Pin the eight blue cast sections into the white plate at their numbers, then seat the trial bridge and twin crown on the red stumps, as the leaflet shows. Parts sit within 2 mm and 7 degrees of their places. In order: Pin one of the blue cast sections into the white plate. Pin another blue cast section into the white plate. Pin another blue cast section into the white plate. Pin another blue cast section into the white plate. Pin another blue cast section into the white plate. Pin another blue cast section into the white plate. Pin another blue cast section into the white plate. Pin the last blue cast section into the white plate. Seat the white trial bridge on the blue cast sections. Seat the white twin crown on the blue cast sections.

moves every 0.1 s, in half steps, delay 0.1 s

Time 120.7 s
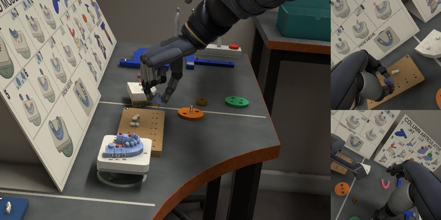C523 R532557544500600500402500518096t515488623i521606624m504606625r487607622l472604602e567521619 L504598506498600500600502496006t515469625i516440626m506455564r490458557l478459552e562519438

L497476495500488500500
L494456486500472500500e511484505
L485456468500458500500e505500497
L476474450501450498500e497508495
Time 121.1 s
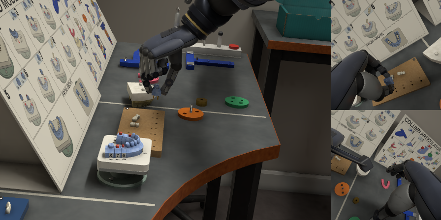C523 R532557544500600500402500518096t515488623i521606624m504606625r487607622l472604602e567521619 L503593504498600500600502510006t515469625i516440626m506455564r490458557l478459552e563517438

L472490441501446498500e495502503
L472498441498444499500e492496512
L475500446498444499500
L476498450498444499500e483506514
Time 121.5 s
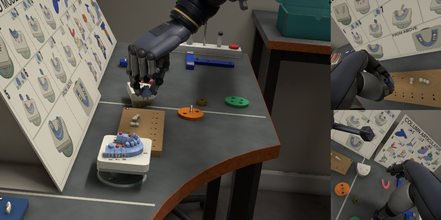C523 R532557544500600500402500518096t515488623i521606624m504606625r487607622l472604602e567522619 L498590492499600499588501548006t515469625i516440626m506455564r490458557l478459552e562518438

L476500449499444497500e479518508
L475502446501444498500e480516511
L475502446500444500500e483508516
L475500446498446499500
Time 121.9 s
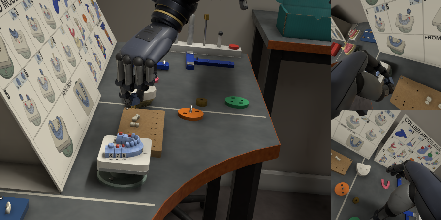C523 R532557544500600500402500518096t515488623i521606624m504606625r487607622l472604602e567522619 L492591481500600500561500579006t515469625i516440626m506455564r490458557l478459552e558520441

L472498443500446500500t502491498i500508498
L471500439500446500500
L475508440500454500500
L482516450500464500500
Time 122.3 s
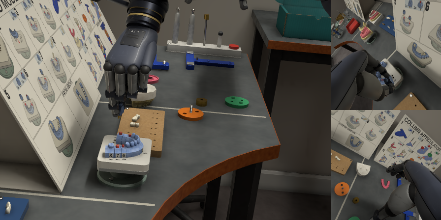C523 R532557544500600500402500518096t515488623i521606624m504606625r487607622l472604602e567521619 L487590468501600500526500597006t516468625i515439626m506455564r490458557l478459552e555522444

L495522469498478499500
L504526489
L506522500
L504516499500500500500
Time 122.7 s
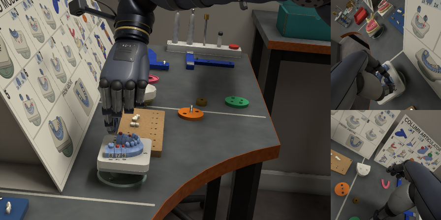C523 R532557544500600500402500518096t515488623i521606624m504606625r487607622l472604602e567522619 L486595463501600499512500599006t516468625i515439626m506455564r490458557l478459552e552524445

hold
L502502501
hold
hold
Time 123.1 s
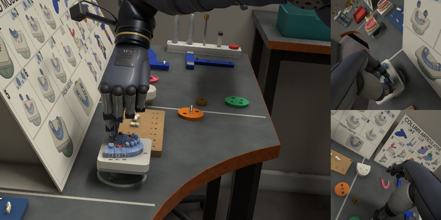C523 R532557544500600500402500518096t515488623i521606624m504606625r487607622l472604602e567522619 L486597463501600500512500599006t516468625i515439626m506455564r490458557l478459552e552525445

Lt500492498i502510497
hold
L500500500500502500500
L500498500497508501500
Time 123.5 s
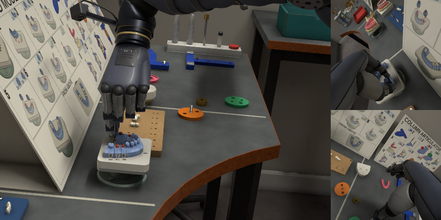C523 R532557544500600500402500518096t515488623i521606624m504606625r487607622l472604602e567522619 L486597463501600499512500599006t516468625i516440626m506455564r490458557l478459552e552525445

L500498500497512501500
L499498502497512501500
L499498502497508501500
L499498502498504499500
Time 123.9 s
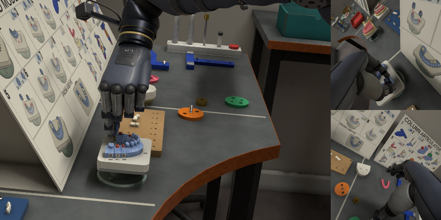C523 R532557544500600500402500518096t515488623i521606624m504606625r487607622l472604602e567522619 L486597463500600498520502598006t516468625i516440626m506455564r490458557l478459552e553524444

hold
hold
hold
L502502501500496500500
L503504499500494500500
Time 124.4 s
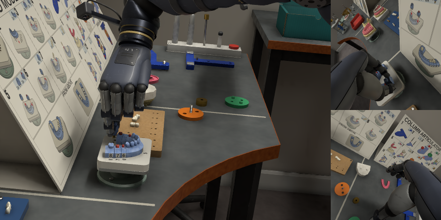C523 R532557544500600500402500518096t515488623i521606624m504606625r487607622l472604602e567522619 L486597463501600497521503598006t516468625i516440626m506455564r490458557l478459552e553524444

L500504500498494499500
L500506500
L500508500500500500500
L500508500
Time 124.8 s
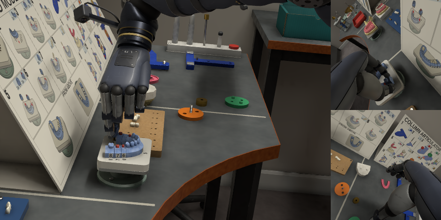C523 R532557544500600500402500518096t515488623i521606624m504606625r487607622l472604602e567522619 L486598463501600496517503598006t516468625i516440626m506455564r490458557l478459552e552525445

L500508500
L502508501
L502506501
L500504500
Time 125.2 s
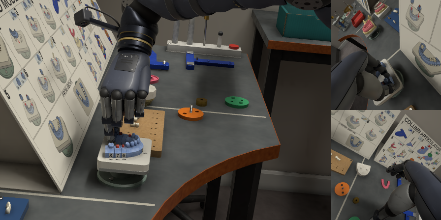C523 R532557544500600500402500518096t515488623i521606624m504606625r487607622l472604602e567522619 L486600463501600497518503598006t516468625i516440626m506455564r490458557l478459552e552525445

L500502500
hold
hold
L500500500t500496499i500505499
Lt500501500i500501500
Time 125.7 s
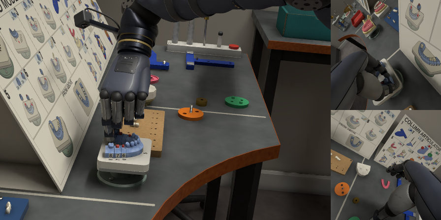C523 R532557544500600500402500518096t515488623i521606624m504606625r487607622l472604602e567522619 L486600463501600497518503598006t516468625i516440626m506455564r490458557l478459552e552526445

Lt500502500i500499500
Lt500503500i500497500
Lt500504500i500496500
Lt500506500i500493500m500500502r500500502l500500502
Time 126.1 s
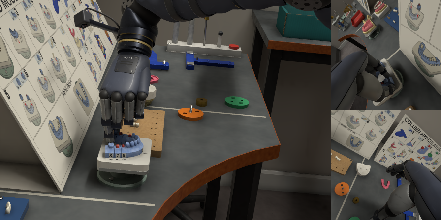C523 R532557544500600500402500518096t515488623i521606624m504606625r487607622l472604602e567522619 L486600463501600497518503598009t515471625i516437626m506455564r490458557l478459552e552526445

Lt500506499i500495499m500502504
Lt499503500i499498499m500501503r500501506l501502505
Lt500499500m500502505r500501504
Lm500500506r500500504l500500503
